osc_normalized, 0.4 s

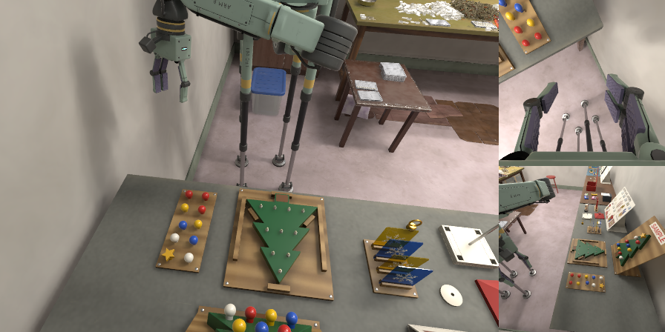R 499 -368 998, 16 -14 -98, -60 -80 2, 72. Camera 1128 -213 1392, -66 7 -74, 6 100 4

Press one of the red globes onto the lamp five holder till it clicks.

[0.525, 0.130, -0.233, -0.214, -0.174, 0.290, 0.54]
